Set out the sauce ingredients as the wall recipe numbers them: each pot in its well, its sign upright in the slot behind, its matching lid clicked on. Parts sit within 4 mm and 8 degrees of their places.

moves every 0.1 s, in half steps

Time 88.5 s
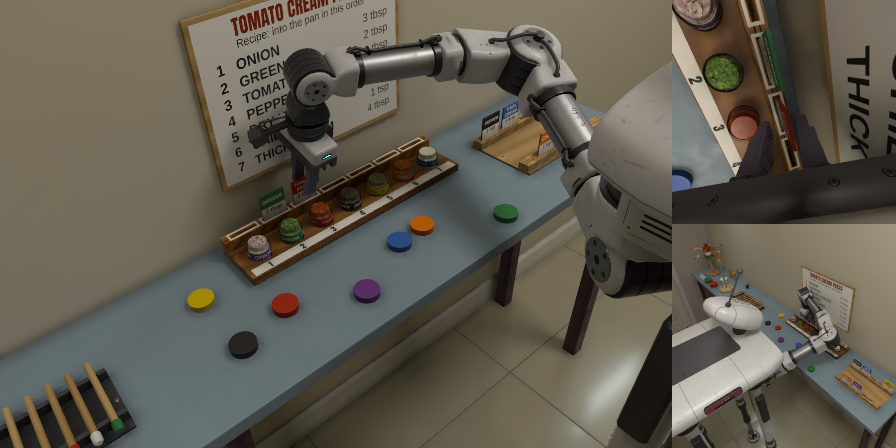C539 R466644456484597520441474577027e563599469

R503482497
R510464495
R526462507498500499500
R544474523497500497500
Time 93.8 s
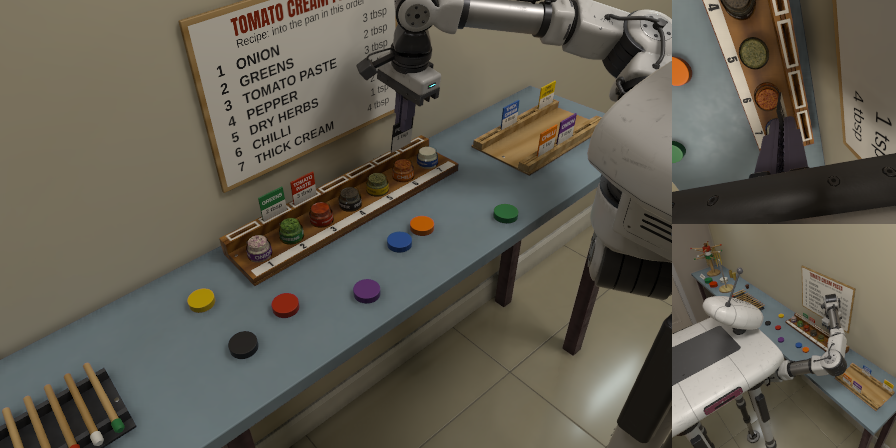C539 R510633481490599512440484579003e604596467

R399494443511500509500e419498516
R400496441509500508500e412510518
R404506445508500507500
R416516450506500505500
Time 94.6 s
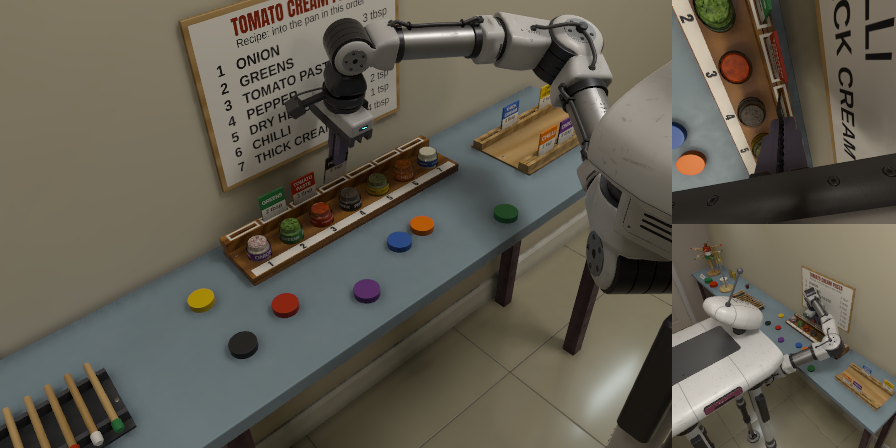C539 R481637464484597520442474577003e579597470

hold
hold
hold
R497510503
R496520505
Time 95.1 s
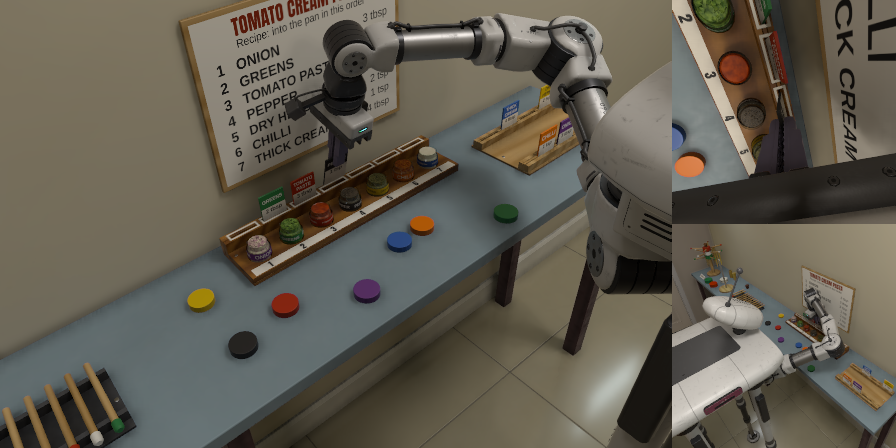C539 R481639464484597520442474577003e578598470

R495524506
R495518506
R495514506
R496510507e500500500
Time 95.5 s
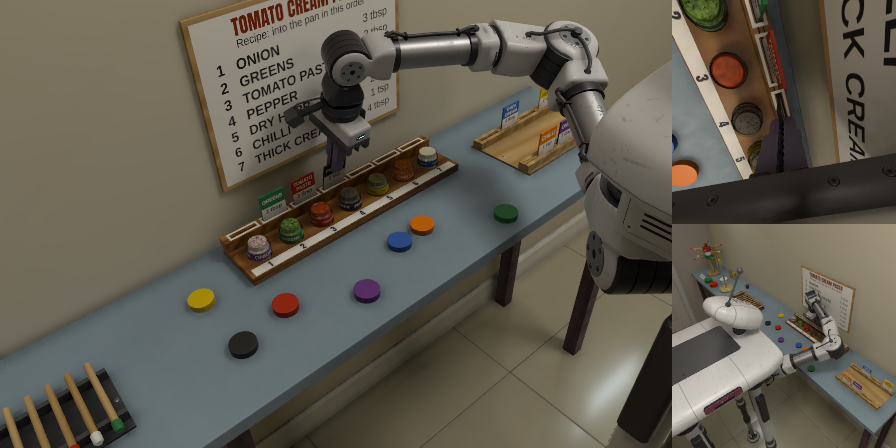C539 R480642465484597520442474577003e578600471

R496512507
R496512505
R497510503
hold
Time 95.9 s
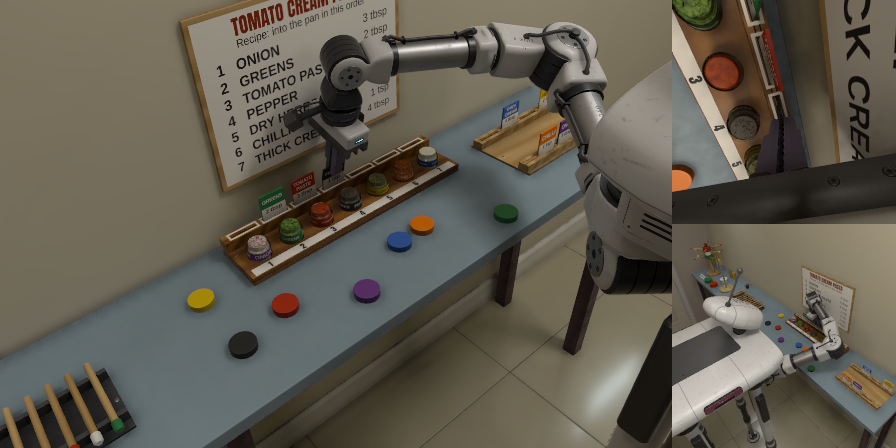C539 R480644466484597520442474577003e577600471

hold
hold
R500500500500500500524
hold
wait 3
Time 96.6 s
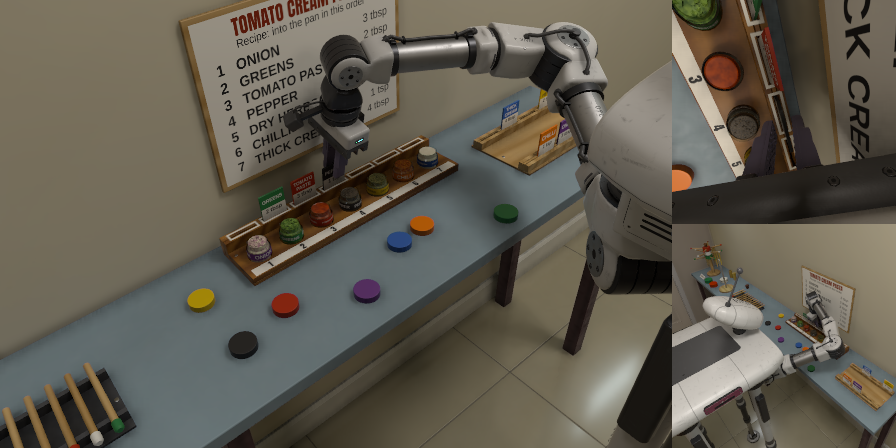C539 R480644466484597520442474577026e578600471

hold
R501490498
R504472493
R516462500
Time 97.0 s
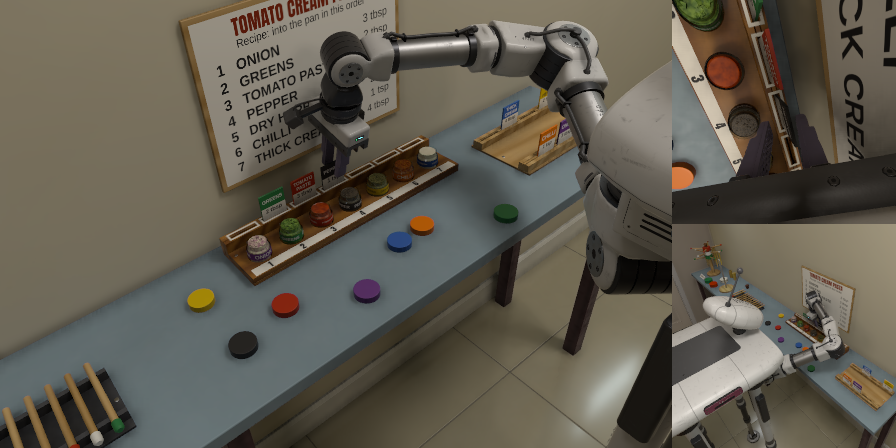C539 R480642466484597520442474577027e578599471

R536468516498500499500
R559480536497500497500e557498499
R580490549495500496500e575506500
R591496557494500495500e585512498
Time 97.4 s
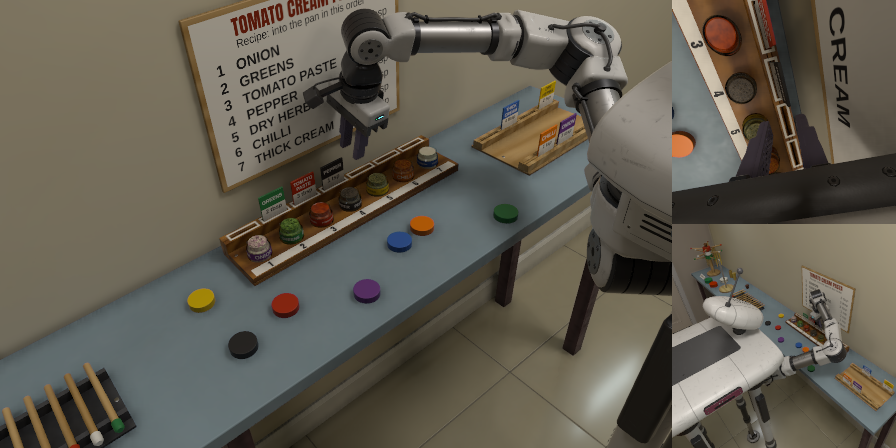C539 R491637472485597518441476577027e588599471

R596502561492500493500e583518496
R596504561492498493500e580520494
R597502559492500493500e576520490
R596502558494500495500e570520487
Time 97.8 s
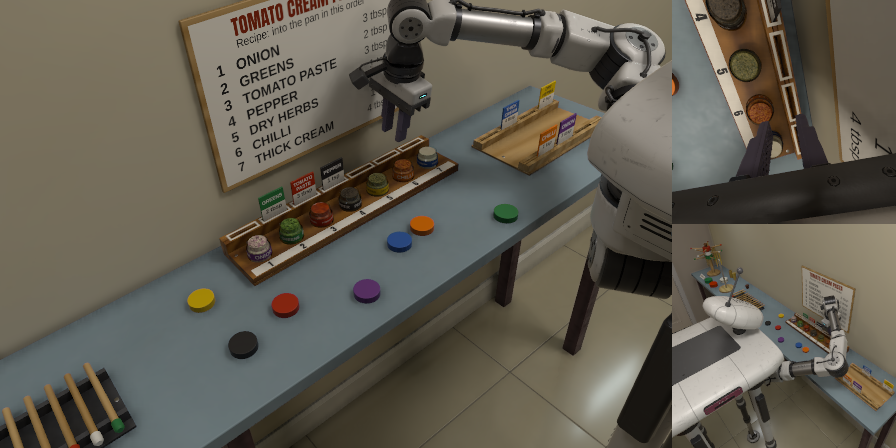C539 R509637483489598514440482578027e605603469

R596502558494500495500e564518485
R596504561492500493500e560516483
R596504561492500493500e553514483
R594502559492500493500e550508480
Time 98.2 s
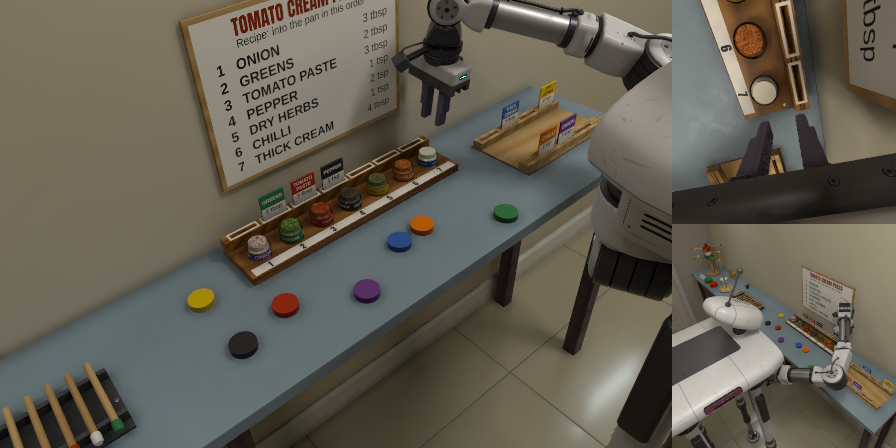C539 R531638497493599508439489579027e618606466

R596502558492500493500e546486472
R596502558492500493500e541480472
R596502558492500493500e533492478
R594502559494500495500e525504487
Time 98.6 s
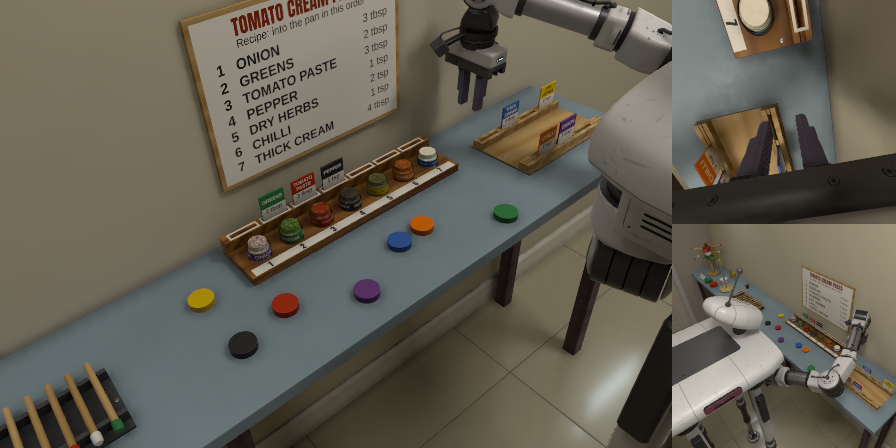C539 R549638508496600503439495579027e627605461

R596504561494500495500e518506492
R596502561494500495500e515502492
R596504558492500493500e508482488
R594502559495500493500e504480490
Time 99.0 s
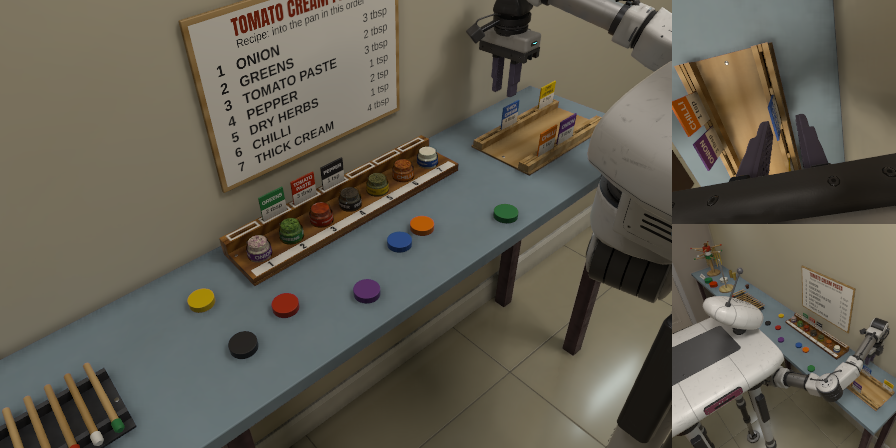C539 R571639522500600497439502579027e630604459

R594502559497500495500e498492499
R593504558495500496500e496502502
R587510555
R569512545
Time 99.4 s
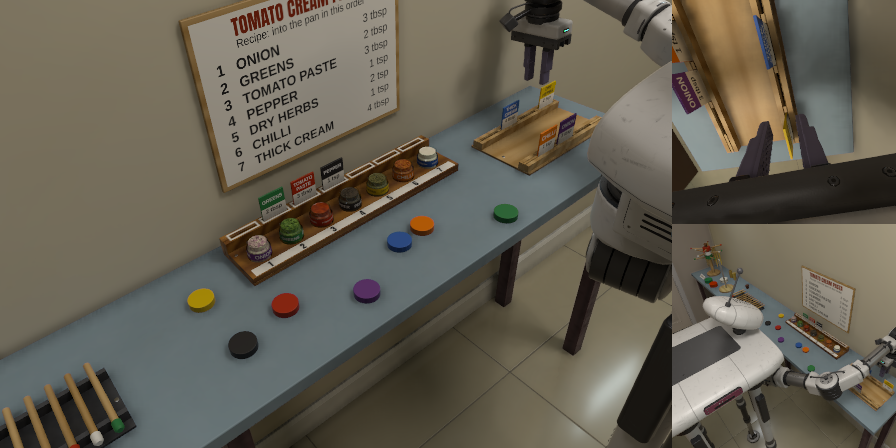C539 R591639534503600495439506579027e629604459

R543516530
R519514514
R506508505
hold
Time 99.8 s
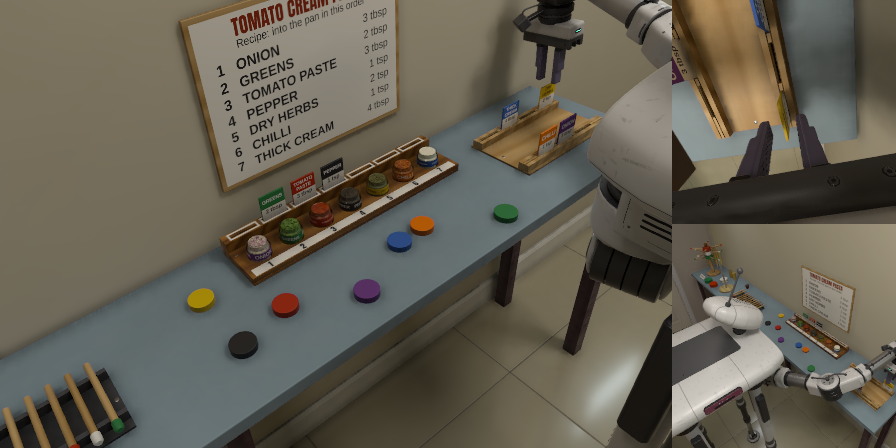C539 R597642538503600495439506579027e629606460

R500500500
hold
R500512500
R500530500
R502538501501502498473
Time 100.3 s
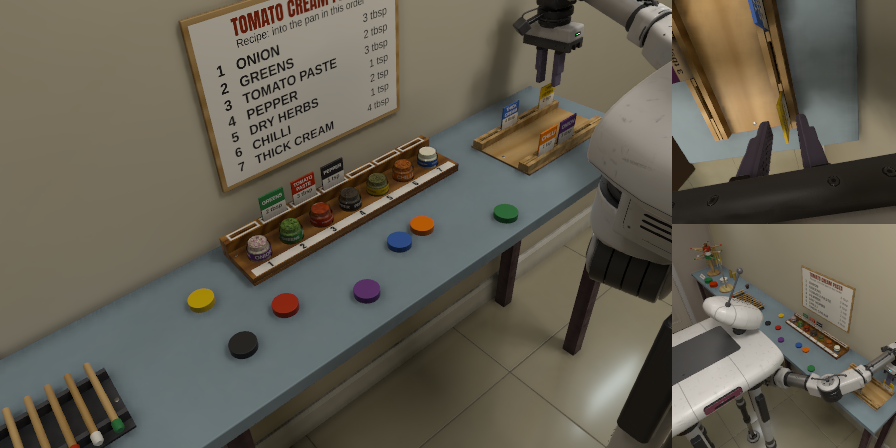C539 R597645538503600495439506579027e630608460

R502524501
R501510498
R500502500
R500500500
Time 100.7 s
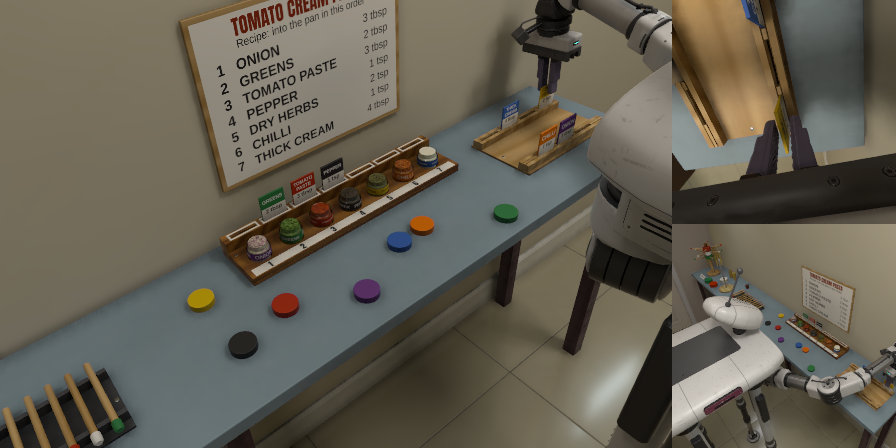C539 R597648538504600496440506579014e631609460

hold
hold
hold
hold
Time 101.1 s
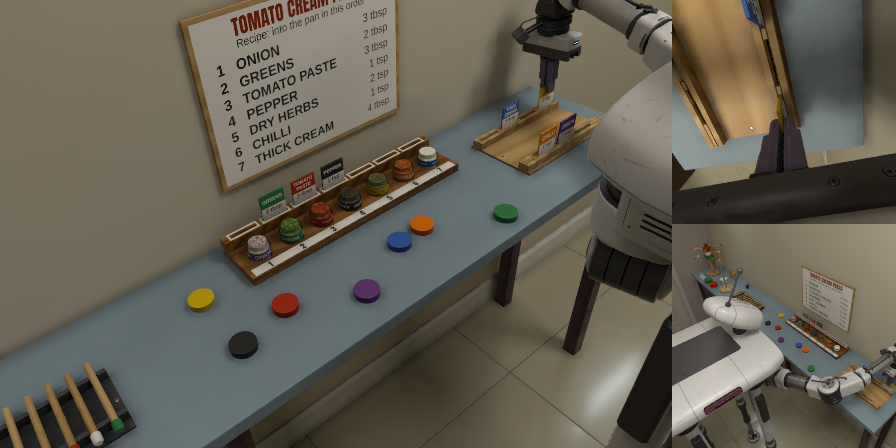C539 R597648538504600496440506579003e631609460

R500490500500500500508e496486499
R499478502
R499468502
R499464502
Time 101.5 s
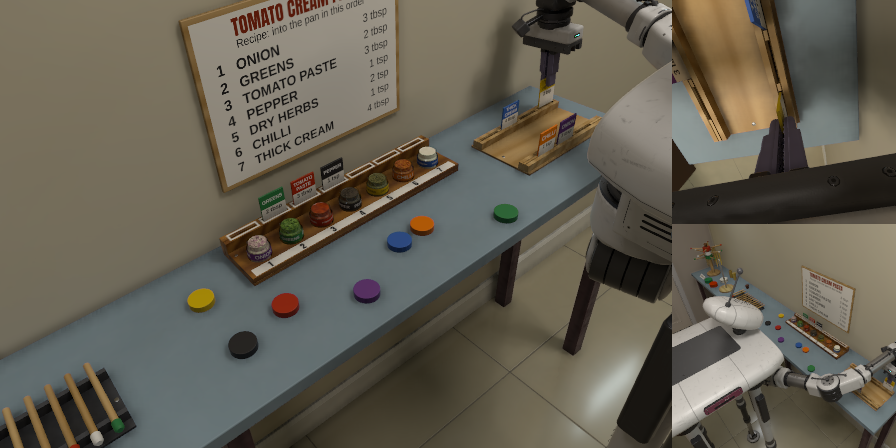C539 R597644538504600496440506579003e630607460

R494448498
R485436492503500503500
R472436483
R457448473505500504500e499470489
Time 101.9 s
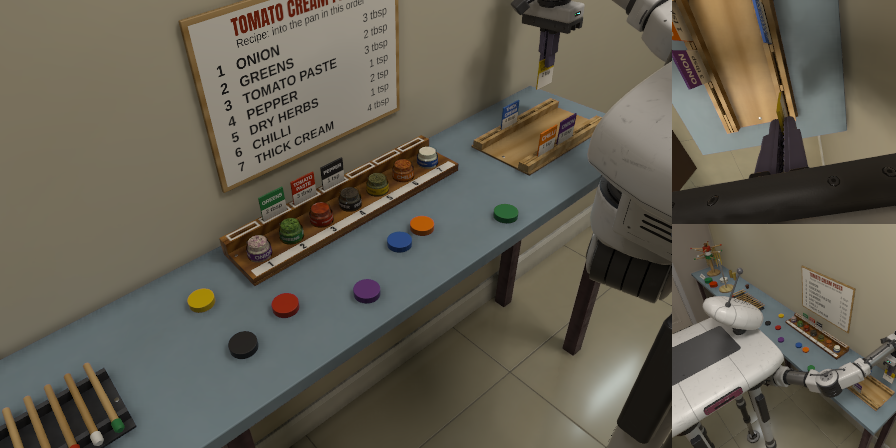C539 R593631536503600497439504580003e627602459

R437468463505500504500e506478487
R426482454506500505500e512486486
R416496447506500505500e512494489
R410504442506500505500e509498492
